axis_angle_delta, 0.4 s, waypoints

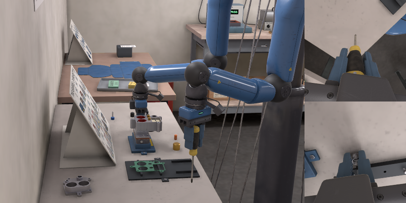R 327 -383 24, 0 0 -100, -31 -95 0, 14. L 420 216 177, 0 0 -100, -98 -20 0, 29. Base. Camera 1160 1408 746, -42 -86 -30, -90 44 2

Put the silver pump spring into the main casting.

right position: 0.6 8.7 10.2; gripper: 1.1
left position: 0.0 0.0 0.0; gripper: 0.0
base: 0.0 0.0 0.0
